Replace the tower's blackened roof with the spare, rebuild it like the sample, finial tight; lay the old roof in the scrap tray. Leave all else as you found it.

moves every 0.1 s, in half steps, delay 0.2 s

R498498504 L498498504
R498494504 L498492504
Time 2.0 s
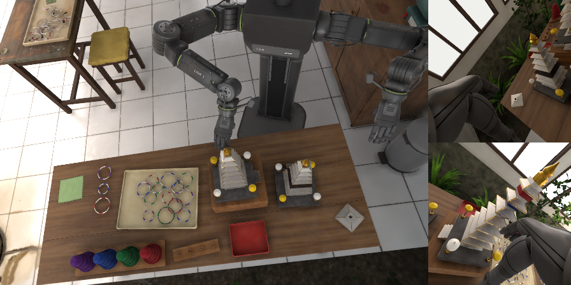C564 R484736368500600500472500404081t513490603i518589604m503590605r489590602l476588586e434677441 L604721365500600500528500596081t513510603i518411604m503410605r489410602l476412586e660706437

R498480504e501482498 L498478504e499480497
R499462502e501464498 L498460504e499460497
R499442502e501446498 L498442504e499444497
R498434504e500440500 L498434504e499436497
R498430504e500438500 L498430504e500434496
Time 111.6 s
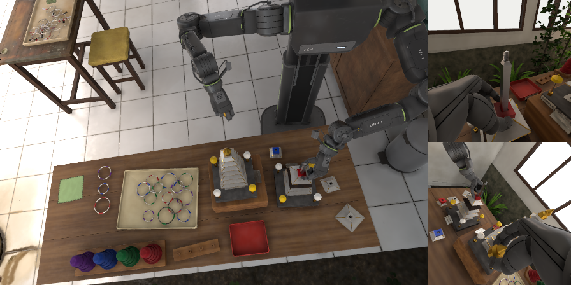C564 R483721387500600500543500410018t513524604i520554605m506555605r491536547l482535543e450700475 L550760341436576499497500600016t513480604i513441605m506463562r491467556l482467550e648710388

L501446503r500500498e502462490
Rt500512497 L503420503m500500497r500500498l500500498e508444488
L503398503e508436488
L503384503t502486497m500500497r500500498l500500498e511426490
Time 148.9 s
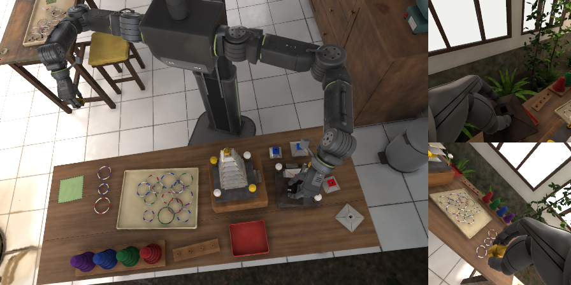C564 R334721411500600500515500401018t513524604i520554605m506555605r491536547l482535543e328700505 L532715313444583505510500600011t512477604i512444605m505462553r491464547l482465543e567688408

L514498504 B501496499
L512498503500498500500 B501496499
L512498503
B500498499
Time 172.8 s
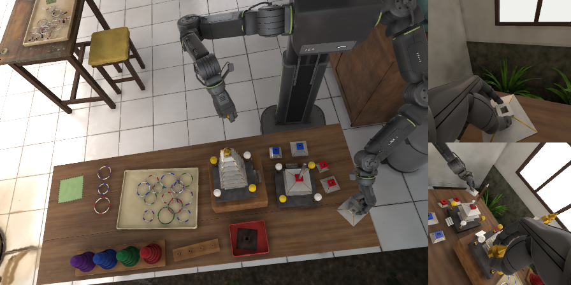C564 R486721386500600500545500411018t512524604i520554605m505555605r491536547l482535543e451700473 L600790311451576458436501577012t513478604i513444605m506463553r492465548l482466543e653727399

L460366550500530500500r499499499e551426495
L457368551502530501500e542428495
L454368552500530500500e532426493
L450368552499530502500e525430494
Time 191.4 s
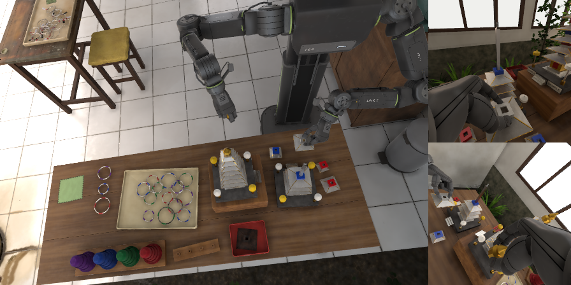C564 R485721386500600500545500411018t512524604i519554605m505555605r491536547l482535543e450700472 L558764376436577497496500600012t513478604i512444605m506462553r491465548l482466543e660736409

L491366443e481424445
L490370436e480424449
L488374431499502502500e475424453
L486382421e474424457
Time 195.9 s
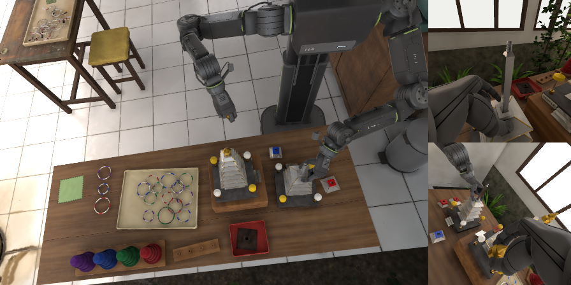C564 R485722386500600500545500411018t512524604i519554605m506555605r491536547l482535543e450700473 L550763341434575498497499600027t512488604i513433605m506464557r491466550l482466545e647728398

L527474504r500500502
L555472505500498500500l500500501
L584486510500494500500m500500501r500500501
L607516516500488500500
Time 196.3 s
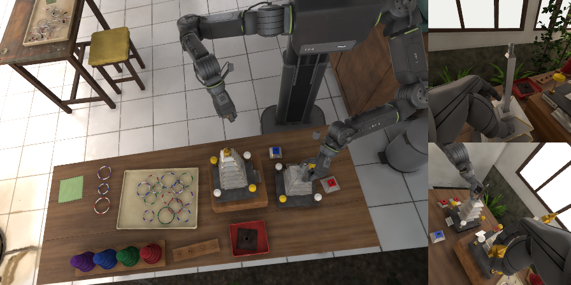C564 R485722386500600500545500411018t512524604i519554605m506555605r491536547l482535543e450700473 L551761341434575498496499600028t512489604i513433605m505464562r492466554l482467549e648728398

L620544522500486500500e588516554
L622566523500484500500e583522563
L620580522499482497500e576522566
L615590522499482497500
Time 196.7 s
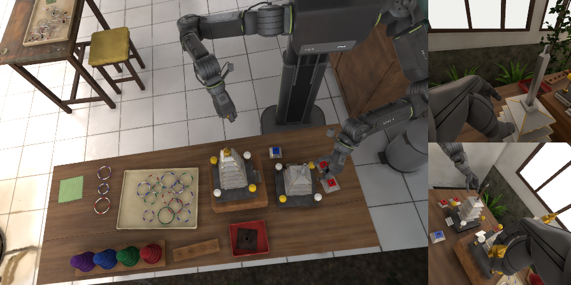C564 R486721386500600500545500411018t512524604i519554605m506555605r491536547l482535543e451700473 L566762342435576495491499600028t512489604i513433605m505464563r492466555l482467550e661728403

L611596522499482497500
L601602520501482498500
L587608516501482498500
L564602510500486500500
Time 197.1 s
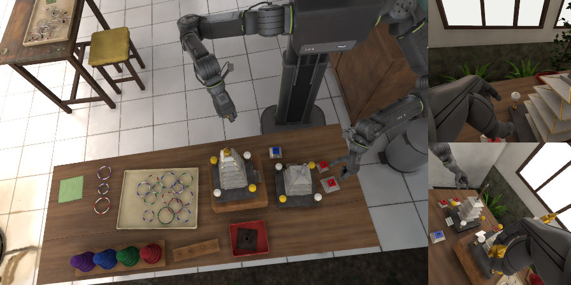C564 R485721386500600500545500411018t512524604i519554605m506555605r491536547l482535543e451700473 L585776345436576488482500598028t512489604i513433605m505464563r492466555l482467550e672732414

L534586507500490500500
L513558501e483524512
Le487512500
L500512500
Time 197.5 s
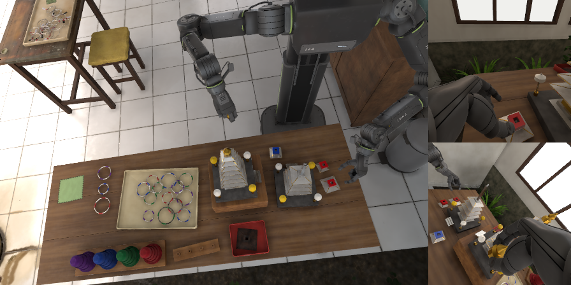C564 R486721386500600500545500411018t512524604i519554605m506555605r491536547l482535543e450700473 L596792346437576483474499596028t512489604i513433605m505464563r492466555l482467550e674739422

hold
hold
hold
hold
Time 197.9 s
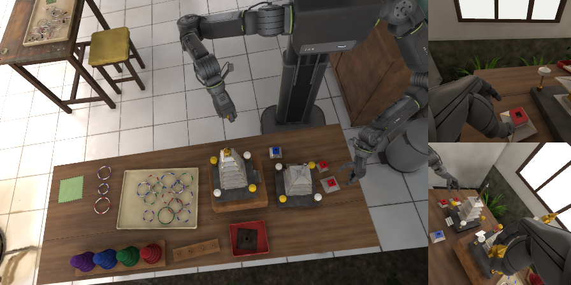C564 R485721386500600500545500411018t512524604i519554605m506555605r491536547l482535543e450700473 L596796346438576483473499596028t512489604i513433605m505464563r492466555l482467550e673740423

hold
hold
L500498500
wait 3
L484520497498500499500t500498500i500502500
L465542490t500495500i500505500m500500499
L453556487t500498500i500501500m501500500
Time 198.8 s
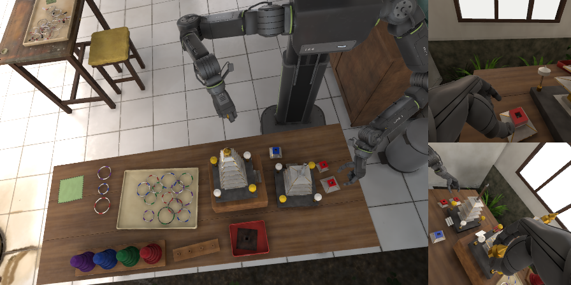C564 R485721386500600500545500411018t512524604i519554605m506555605r491536547l482535543e450700473 L596796346438576483473500596028t512489604i513433605m505464563r492466555l482467550e672740422

L455556488t500495500i500505500m500500499
L468540492t500499500i500502500m500500501
Rt501511497i499494498m500494498 Lt500496500i500505500
Lt500496500i500505500
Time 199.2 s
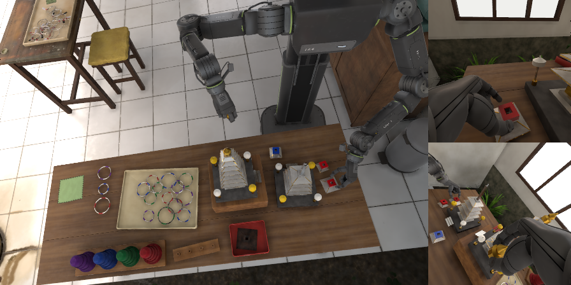C564 R485722386500600500545500411018t512524604i519554605m506555605r491536547l482535543e450700473 L589805344438577482473500596022t512485604i513437605m505464562r492466555l482467550e664745421

Lt500496500i500505500
L502500501t500496500i500505500
Lt500498500i500503500m500500499
Lt501493499i501508498m500500498r500500499l500500499
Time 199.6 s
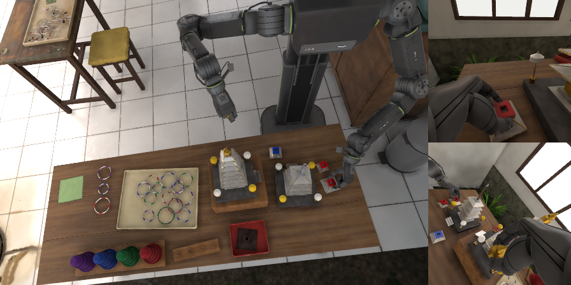C564 R486721386500600500545500411018t512524604i519554605m506555605r491536547l482535543e450700473 L588806343438577482473500596016t513482605i513441606m505464563r492466555l482467550e661747421

Lt501488497i502512496m500500497r500500497l500500498
L501484503t501486497i502513496m500500497l501500498
L501456503t501485496i502513496m500500497l501500498e521480488
L499420502500502500500i501513497m500500497r500500498l501499498e534464478
L496388500500504500500r500500498e545450470
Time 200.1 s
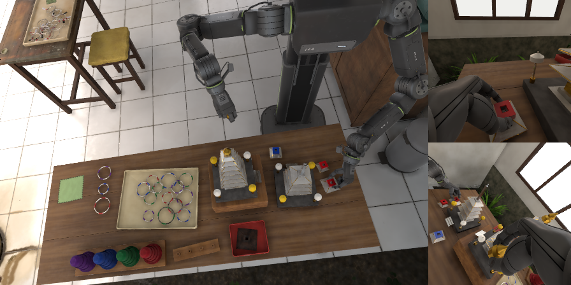C564 R485722386500600500545500411018t512524604i519554605m506555605r491536547l482535543e450700473 L588806343438577482473500596015t513481604i513443605m505464560r492466553l482467549e661747421

L491366500500508500500m500500497r500500498l500500498e545440465
L487354500500510500500e540434461
L482348501500512500500t501487497i502515496m500500497r500500498l500500498e533432458
L478348501500514500500e525432456
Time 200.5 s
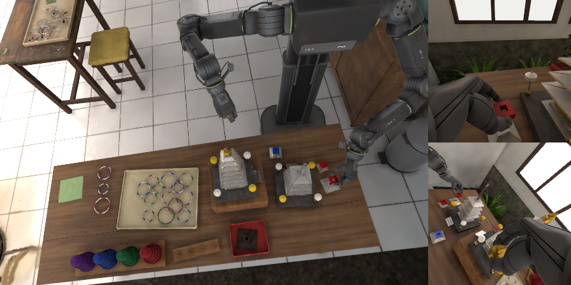C564 R485722386500600500545500411018t512524604i519554605m506555605r491536547l482535543e450700473 L587791343438577483474500597014t513480604i513442606m505464557r492466551l482466546e667740417

L473348501500514500500e515432454
L468350498500514500500m500499499r500499499l500499499e505432452
L463352499500512500500e495432449
L457352498500512500500e485432447
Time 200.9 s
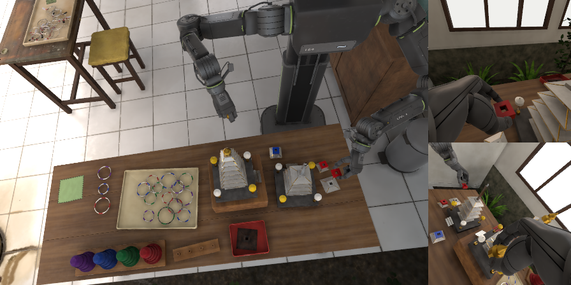C564 R485722386500600500545500411018t512524604i519554605m506555605r491536547l482535543e450700473 L584770343438577486479501598014t513480604i513443605m505464554r492466549l482466544e672730411

L450356499500512500500e474434446
L440360497500512500500r500499499l500499499e460436444
L427372497500512500500e444440441
L409386496499512502500e424448441
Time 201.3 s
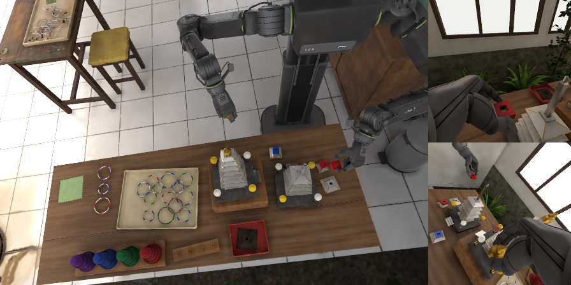C564 R485721386500600500545500411018t512524604i519554605m506555605r491536547l482535543e450700473 L577744342437577491487501599015t513480604i513443605m505463553r492466548l482465544e670719403

L397420494499512502500e412462446
L393464493499510502500e407480457
L408508495500508500500
L435532497
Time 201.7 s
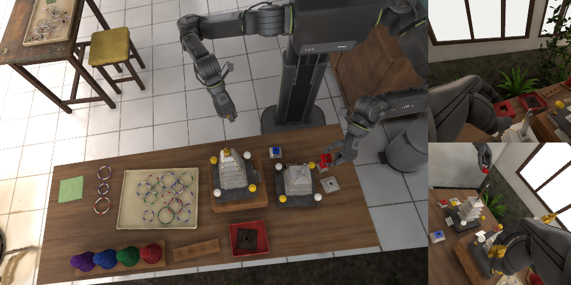C564 R485721386500600500545500411018t512524604i519554605m506555605r491536547l482535543e450700473 L563725342436577495493501600015t513480604i513443605m505463553r492465547l482464543e659710393

L464536501
L488526503
L498512504499500502500
hold
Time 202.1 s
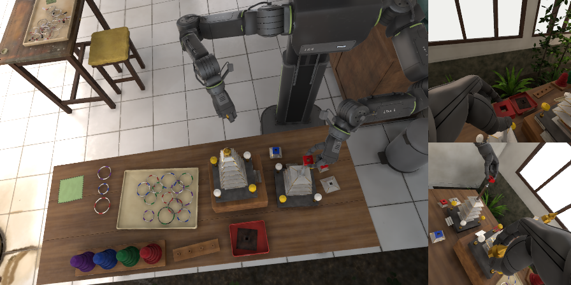C564 R485722386500600500545500411018t512524604i519554605m506555605r491536547l482535543e451700473 L550728341437577498497500600015t513480604i513443605m505463553r492465547l482464543e648711390

hold
hold
L502502501501500503500
L504508502
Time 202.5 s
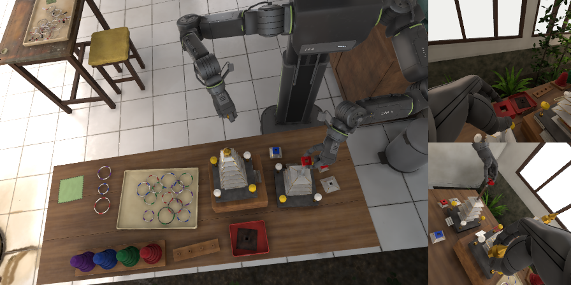C564 R485721386500600500545500411018t512524604i519554605m506555605r491536547l482535543e451700473 L550730341436577498497501600015t513480604i513443605m505463553r492465547l482464543e648712390

L504520502
L504530502502500501500
L502538501
L501546503
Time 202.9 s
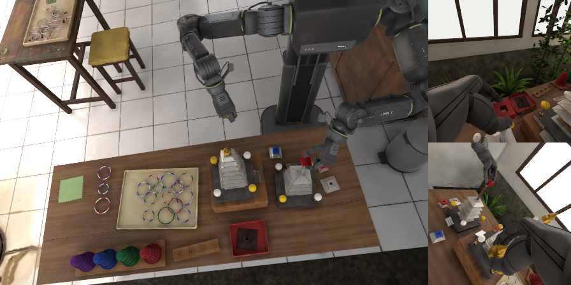C564 R485721386500600500545500411018t512524604i519554605m506555605r491536547l482535543e451700473 L550731341435576498497500600015t513480604i513443605m505463553r492465547l482464543e648713391

L501564503
L503584503e499540517
L503602503e497546521
L503606503e494548522
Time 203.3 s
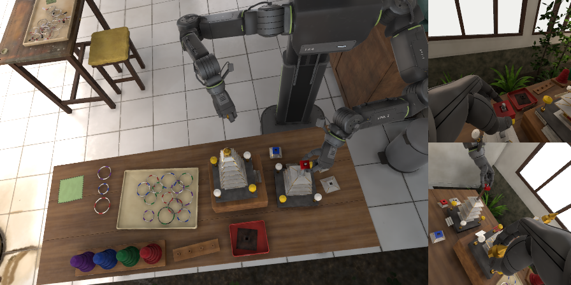C564 R485721386500600500545500411018t512524604i519554605m506555605r491536547l482535543e451700473 L550738341435576499497499600015t513480604i513443605m505463553r492465547l482464543e648717392

L503592503e493542519
L503568503t500490498i502511497r500499500e493532515
L504540502t500497499i501504499r500499500
L503520503t500501500i500499500r500501500
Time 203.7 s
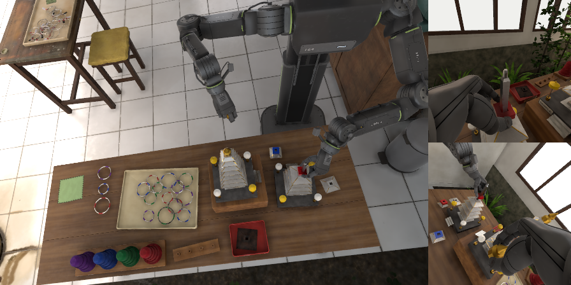C564 R485722386500600500545500411018t512524604i519554605m506555605r491536547l482535543e451700473 L550756341435576499497499600015t513480604i513443605m505463553r492465547l482464543e647724396

Lt500501500r500501500
L501502503t501501500i500498500
Lt501502500i500498500
Lt500505500i500494500m500500501r500500501l500501501
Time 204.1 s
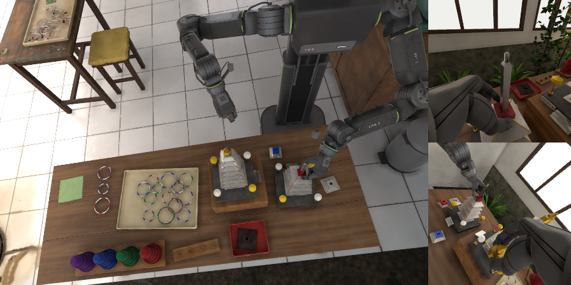C564 R485721386500600500545500411018t512524604i519554605m506555605r491536547l482535543e450700473 L550760341435576499497499600018t512482604i513441606m505463553r492465547l482464543e647727397

Lt500507500i500492500m500501505r500502502l501502504
Li500494500m500500505r500501505l500501503
L504498502t500503500m500500505r500501504l500501504
Lm500500505l500501503
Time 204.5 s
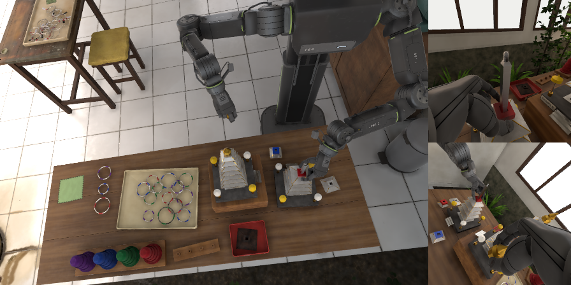C564 R485721386500600500545500411018t512524604i519554605m506555605r491536547l482535543e450700473 L550760341435576499497499600024t513486604i513435606m505463555r492466548l482466544e647727397

L514486502r500500504l501501503
L531468503
L560452508500496500500m500500501r500500502
L593448512500494500500l500500501e581474515
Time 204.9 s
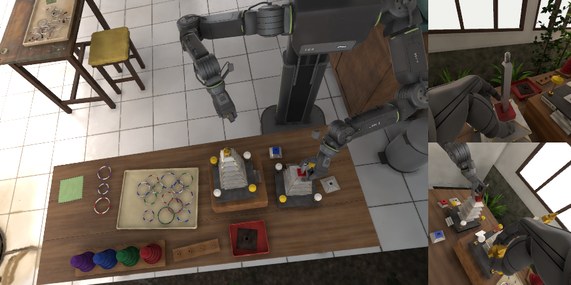C564 R485722386500600500545500411018t512524604i519554605m506555605r491536547l482535543e450700473 L551759341435576499497499600029t513489604i513432606m505464562r492467554l482467549e647727397

L620466518500490500500e600478531
L634498520500486500500e607490549
L635534522500484500500e600504561
L626564523500484500500
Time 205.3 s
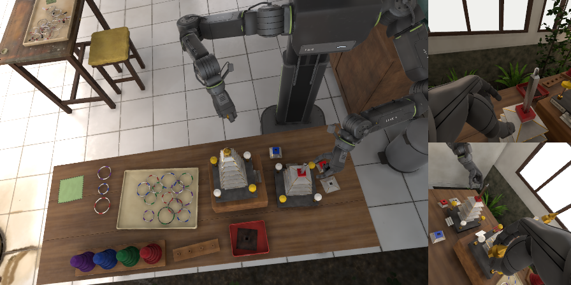C564 R485722386500600500545500411018t512524604i519554605m506555605r491536547l482535543e450700473 L562753342435576496494499600029t513489604i513432606m505464562r492467555l482467550e658723399

L615588522500486500500
L603604521500486500500
L587618520500484500500
L574628516500484500500e516546560
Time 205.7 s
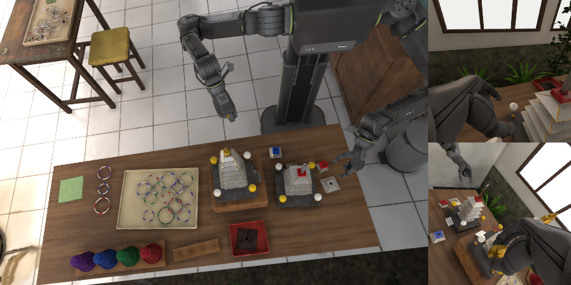C564 R485721386500600500545500411018t512524604i519554605m506555605r491536547l482535543e450700473 L585762344436576490484499599029t513489604i513432606m505464562r492467555l482467550e674725409

L555634514499484497500e495552548
L538634509499486497500
L515620505499488497500
L497594501
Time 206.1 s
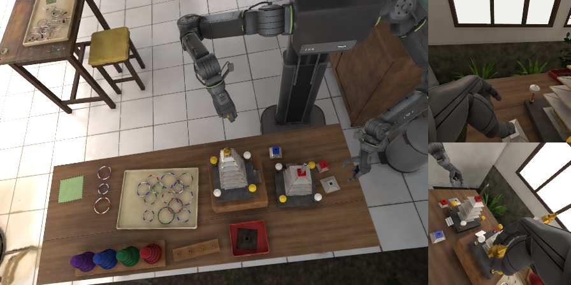C564 R486721386500600500545500411018t512524604i519554605m506555605r491536547l482535543e450700473 L596783346437576485476500597029t513489604i513432606m505464562r492467555l482467550e678732419

L491562500
L493532501500498500500
L497512501
hold
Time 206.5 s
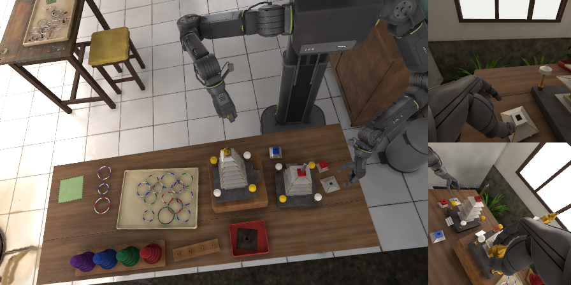C564 R485721386500600500545500411018t512524604i519554605m506555605r491536547l482535543e450700473 L596798346438577482472500596029t513489604i513432606m505464562r492467555l482467550e672741423

hold
hold
L483520494i500501500
L466542489t500495500i500505500
L453558487t500498500i500502500
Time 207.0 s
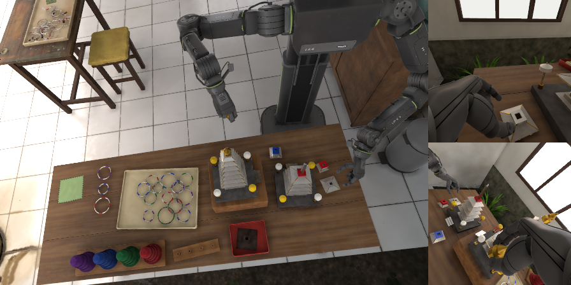C564 R485721386500600500545500411018t512524604i519554605m506555605r491536547l482535543e450700473 L596799346438577482472500596029t513489604i513432606m505464562r492467555l482467550e671742423

L455556488t500497500i500502500e436530486
L468540492t500493499i500507499m500500499l500500499
L484522497t500496500i500506500m500500501l501500500
Lt500492500i500505500m500500501l500500501
